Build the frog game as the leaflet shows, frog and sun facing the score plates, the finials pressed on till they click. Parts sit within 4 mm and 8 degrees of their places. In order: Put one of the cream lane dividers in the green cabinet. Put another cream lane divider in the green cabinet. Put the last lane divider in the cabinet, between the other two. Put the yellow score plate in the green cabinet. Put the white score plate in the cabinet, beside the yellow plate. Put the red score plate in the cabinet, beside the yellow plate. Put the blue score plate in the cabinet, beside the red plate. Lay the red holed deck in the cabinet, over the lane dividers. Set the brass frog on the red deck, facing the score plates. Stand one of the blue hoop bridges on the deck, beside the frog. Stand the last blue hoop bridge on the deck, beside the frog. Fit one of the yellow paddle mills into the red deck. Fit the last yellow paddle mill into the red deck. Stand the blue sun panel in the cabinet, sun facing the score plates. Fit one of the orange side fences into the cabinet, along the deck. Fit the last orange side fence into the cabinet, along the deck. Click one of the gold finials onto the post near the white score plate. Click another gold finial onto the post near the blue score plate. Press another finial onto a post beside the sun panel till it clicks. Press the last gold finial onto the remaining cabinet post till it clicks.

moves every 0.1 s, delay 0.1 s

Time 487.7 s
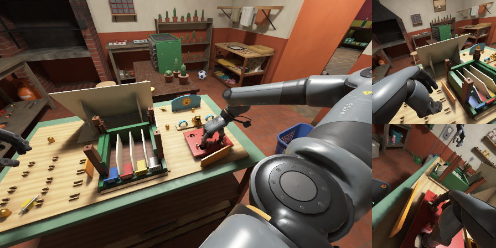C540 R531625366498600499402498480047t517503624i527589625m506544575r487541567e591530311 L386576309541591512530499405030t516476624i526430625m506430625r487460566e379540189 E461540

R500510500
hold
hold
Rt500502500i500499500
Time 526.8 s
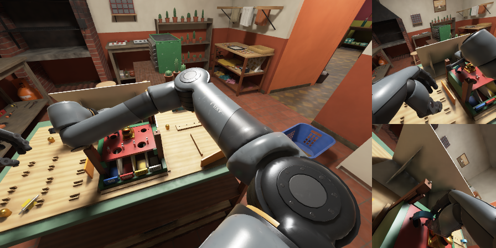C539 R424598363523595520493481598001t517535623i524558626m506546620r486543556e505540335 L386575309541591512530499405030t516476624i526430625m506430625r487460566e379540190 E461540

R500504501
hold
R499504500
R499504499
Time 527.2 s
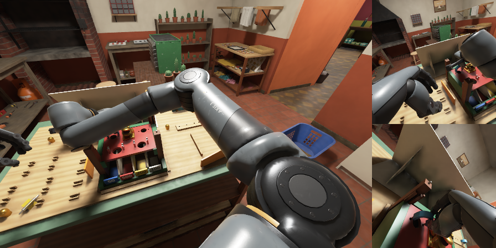C539 R424598363523595520493481598001t517535623i524558626m506546620r486543556e505540335 L386575309541591512530499405030t516476624i526430625m506430625r487460566e379540190 E461540

R500504499
R501504499
hold
R502504501
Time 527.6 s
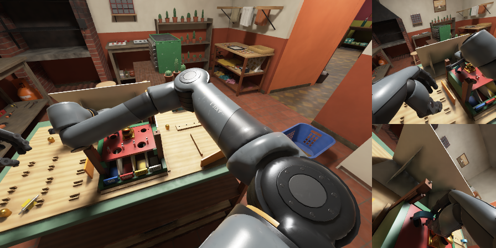C539 R424598363523595520493481598001t517535623i524558626m506546620r486543556e505540335 L386575309541591512530499405030t516476624i526430625m506430625r487460566e379540190 E461540

hold
R501504502
R500505502
R500508501
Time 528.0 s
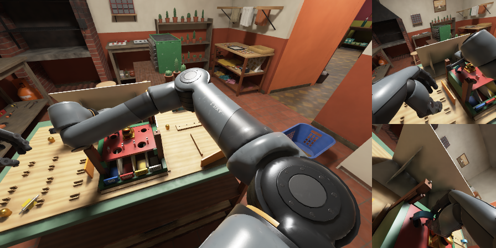C539 R424598363523595520493481598001t517535623i524558626m506546620r486543556e505540335 L386575309541591512530499405030t516476624i526430625m506430625r487460566e379540190 E461540

R501510499t505514496i498482493
R500510499
Rt502512496m500498500
R500500501t501510497i499490496m500500501
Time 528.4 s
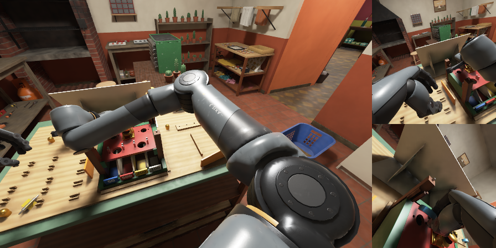C540 R424601362524595519493482598000t519538623i524551623m506544620r486543556e505542335 L386576309541591512530499405030t516476624i526430625m506430625r487460566e379540189 E461540

Rt500508498i499493498m500501502
hold
Rt500509497
Rt500510497i499492497m500499500
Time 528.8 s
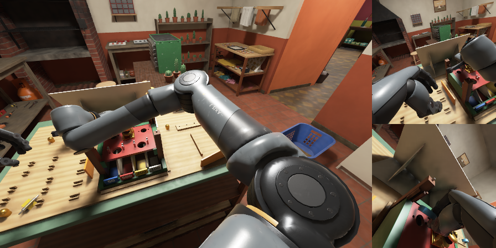C539 R424601363524595520493482598000t518537623i524551624m506545621r486543556e505542335 L386575309541591512530499405030t516476624i526430625m506430625r487460566e379540190 E461540

hold
hold
R500495499t501512497
R500491500
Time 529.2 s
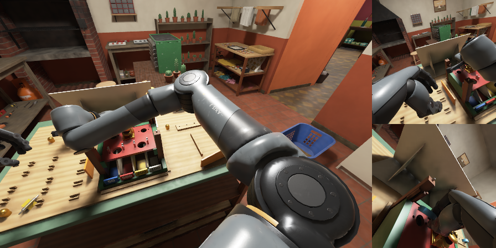C539 R424601363524595520493482598000t518537623i524551624m506544621r486543556e505541335 L386575309541591512530499405030t516476624i526430625m506430625r487460566e379540190 E461540

R500492500t501513496i499492497m500498499
Ri499491497
Rt501514495
hold
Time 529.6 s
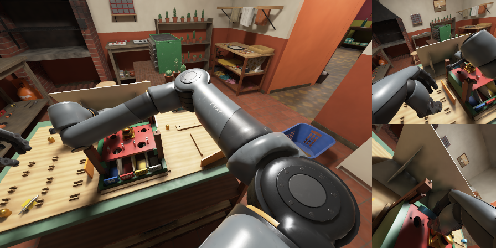C539 R424599363524595520493482598000t517537624i524550624m506544621r486543556e505541335 L386575309541591512530499405030t516476624i526430625m506430625r487460566e379540190 E461540

Rt501515495m500498499
hold
Rt501516494m500497498
hold
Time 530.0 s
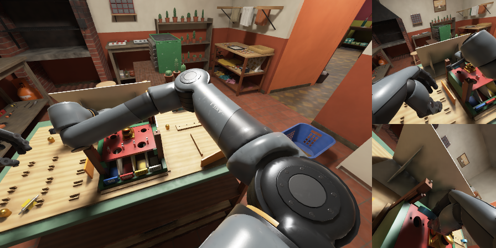C539 R424599363524595520493482598000t517537624i524550624m506544621r486543556e505541335 L386575309541591512530499405030t516476624i526430625m506430625r487460566e379540190 E461540

Rt502517494
hold
Rt502517494i499491496
R500500500497500499500m500496498
R499500500494499497500
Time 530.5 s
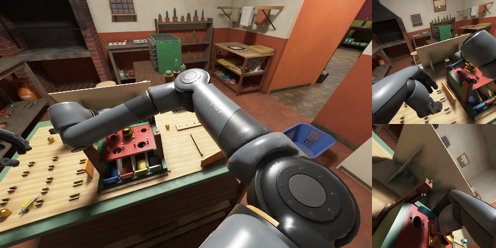C539 R424599363524595519493482598000t517537623i524550624m506544620r486543556e505541335 L386575309541591512530499405030t516476624i526430625m506430625r487460566e379540190 E461540

R499500501493499497500e497495498
R499499501493499497500
R500499501493499497500
R500500500493499497500
